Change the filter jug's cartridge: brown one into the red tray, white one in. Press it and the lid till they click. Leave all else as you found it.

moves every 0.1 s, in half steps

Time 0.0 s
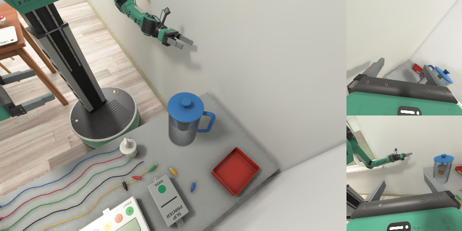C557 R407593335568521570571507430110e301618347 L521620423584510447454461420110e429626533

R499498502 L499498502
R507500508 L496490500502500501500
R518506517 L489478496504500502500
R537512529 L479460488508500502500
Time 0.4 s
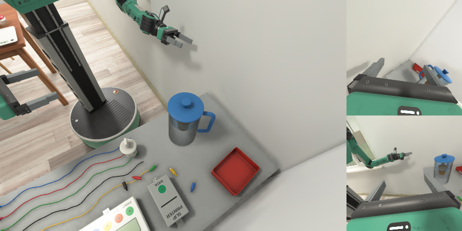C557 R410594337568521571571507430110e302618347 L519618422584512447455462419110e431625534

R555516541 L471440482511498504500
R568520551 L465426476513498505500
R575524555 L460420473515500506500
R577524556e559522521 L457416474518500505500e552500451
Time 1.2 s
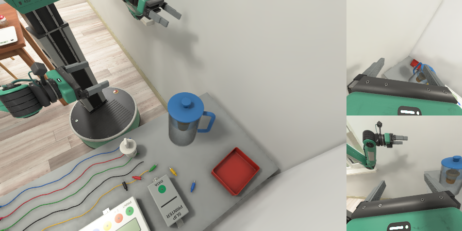C557 R439603357568521571571507430110e322626354 L503585411584529454459478412110e452624514

R520506518 L468442483511500504500
R509502509 L478460490508500502500
L487476495504500500500
L494488499502500501500
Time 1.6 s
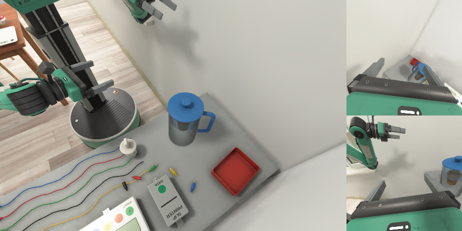C557 R441604358568521571571507430110e324626355 L499578409583533455459482410110e458623501

hold
hold
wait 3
R496498503 L498498504
hold
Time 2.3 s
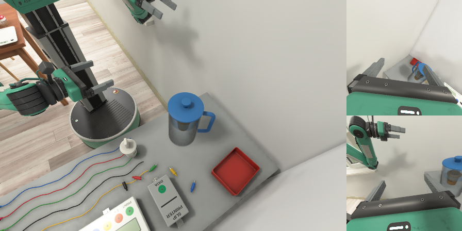C557 R441604358568521570571507430110e324626355 L499577409583533455459482411110e458623500

hold
hold
B502498501
B506493504
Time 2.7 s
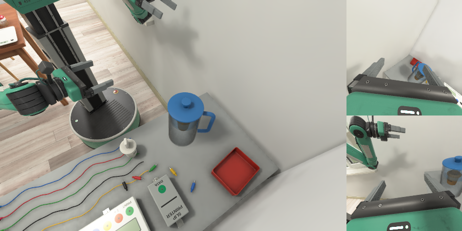C557 R441604358568521571571507430110e324626354 L499577409583533456460481410110e458623500

B512485507
B519477511
R497500494 B526471514
B531465517
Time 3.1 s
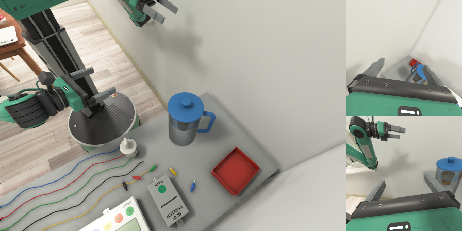C557 R445604348565521573573507432110e328626342 L501577400585533458463481409110e457623492

B535460520
B539455523
B542452524
B545449525
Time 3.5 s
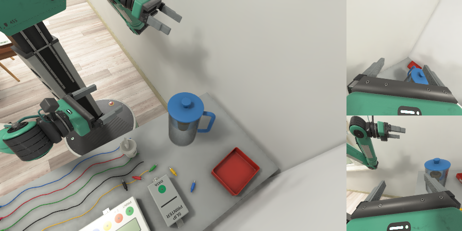C557 R452604328560521577578507438110e336626316 L505577384587533464469481407110e455623474

B546448526
B546447526
B546447526
B545450525
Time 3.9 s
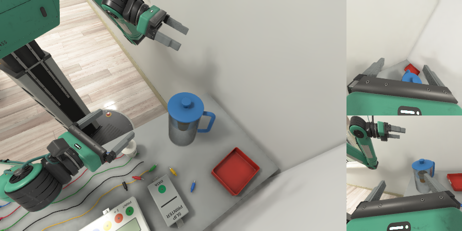C557 R462604309555521581582507443110e348626285 L510577368589533470475482405110e455623451

B542453524
B538456522
B535460520
B530466516
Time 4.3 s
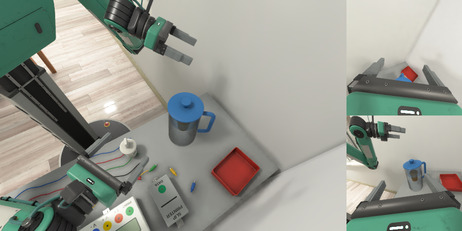C557 R472604291549521585586507449110e360626260 L517577353591533476482482403110e455623433

B524472514
B518479510
B512486507
B505493503
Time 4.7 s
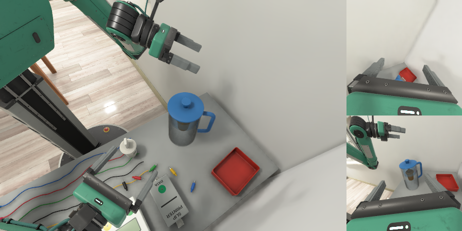C557 R478604282546521586587507451110e366626247 L520577346592533479485482403110e456623424

hold
hold
hold
hold
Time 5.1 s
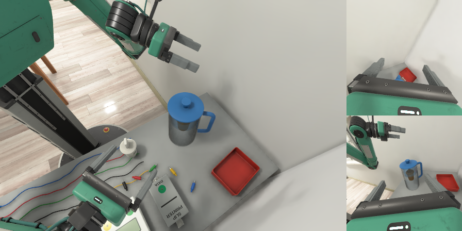C557 R477604282546521586587507451110e366626247 L520577346592533479485481403110e456623423

hold
hold
hold
R510502510501496499500 L496506499503502506460
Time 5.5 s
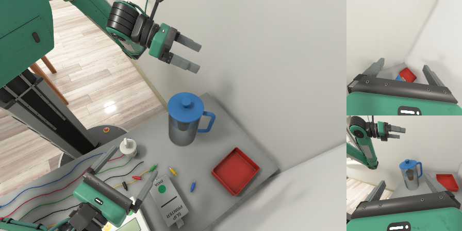C557 R478604282546521586587507452110e366626247 L520577346592534479485482403110e456623423

R524506518501492499500 L493518493506506511460
R544512529503486497500 L491532486510508518460
R560518539504482496500 L490542482516512524475
R571522547504478496500 L487550479517514528500
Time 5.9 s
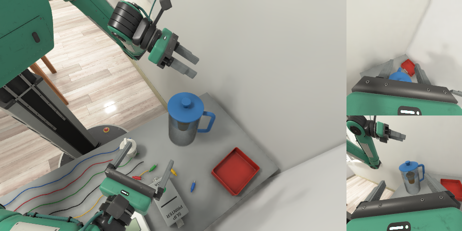C557 R487607287538518591592506460110e378625249 L519584343586546477481487403060e458622421

R576522549504476496500 L484552479517514531500e508500477
R576522551506474494500 L481554479519514532500e508500472
R573524551506474494500 L480552478517516531500e511498472
R567526554506474494500 L481550479517516531500e512498473
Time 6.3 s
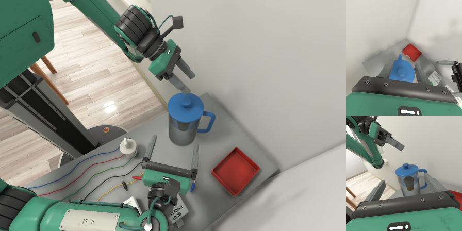C557 R503612298521512597598504479110e400620255 L516595338570567477473495404060e460622416

R560528559506472494500 L483548480519514529500e511498472
R546530564504476496500 L484540482514512525500
R532530562503482497500 L486530486512510520500
R515522548501488499500 L489518494507506513500
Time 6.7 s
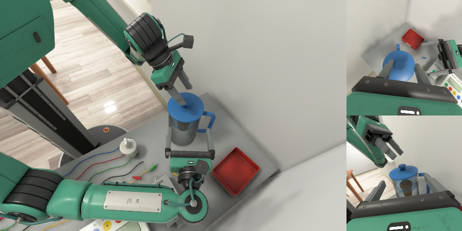C557 R514620312502507600600501498110e419611263 L513605334553582480465500406060e462622412

R502512530500492497500 L493508496
R497506514 L494502497501500501500
R497502506500498500500
L499498499
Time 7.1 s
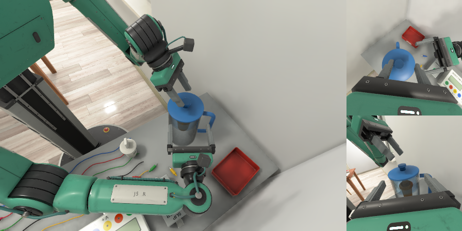C557 R515621315499507600600500501110e422609266 L512606334552583480464500407060e462622411

R499498501
hold
hold
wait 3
R496498499 L497496500
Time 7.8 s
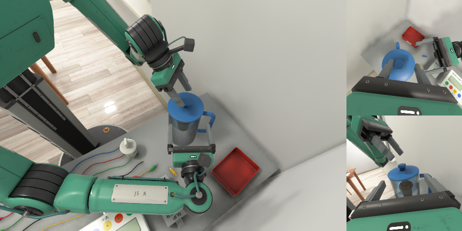C557 R515621315499507600600500501110e422609266 L513606334552583480464500407060e462622411

hold
hold
hold
L506518506
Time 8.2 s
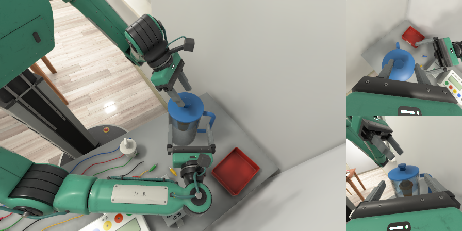C557 R514621315499507600600500501110e422609266 L513606334552583480464500407060e462622411

L513536513
L511542514
L506538511e480508520
L501534504e482510513
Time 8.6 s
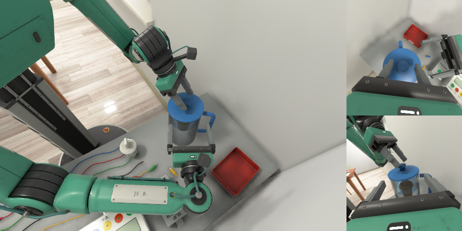C557 R515621315499507600600500501110e422609266 L515615336552583480464500407060e459623416

L499528501500502500500e485506510
L499516501
hold
hold
L497496500500498500460
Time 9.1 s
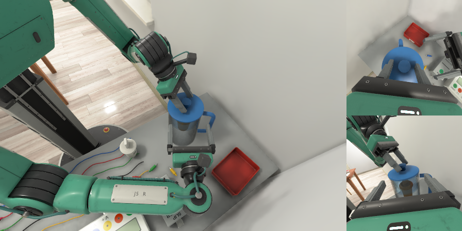C557 R515621315499507600600500501110e422609266 L515618337551584480463500407060e456624418

L497496500500500500460
L499498499500500500460
L499498499500500500461
hold
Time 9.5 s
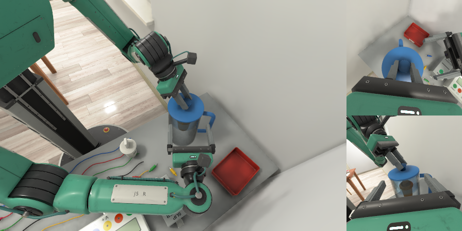C557 R514621315499507600600500501110e422609266 L515618337551584480464500407032e456624418

hold
L497496500
L497484500
L497468500
L497454500
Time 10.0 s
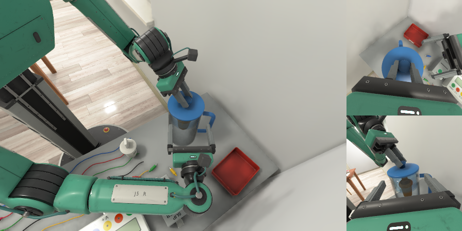C557 R515621315499507600600500501110e422609266 L515614337551584480464500407032e458623417

L497446500
L497432500e532486467
L496424499e549472473
L497424497e566454492
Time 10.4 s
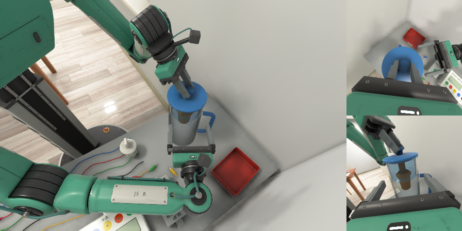C557 R515621315499507600600500501110e422609266 L515600336551584480464500407032e466619412

L499430499e571446505
L499448501e558452512
L496468501e544462518
L497484500e530472518
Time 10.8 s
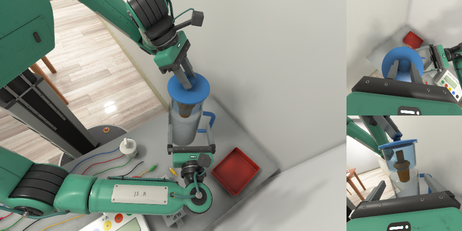C557 R515621315499507600600500501110e422609266 L515592337551584480464500407032e478609414

L496490499e520480514
Le514484514
Le513484513
Le513484513
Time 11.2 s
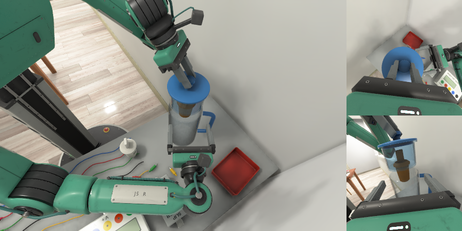C557 R515621315499507600600500501110e422609266 L515591336551584480464500407032e481606417

hold
Le507492507
hold
L497496500
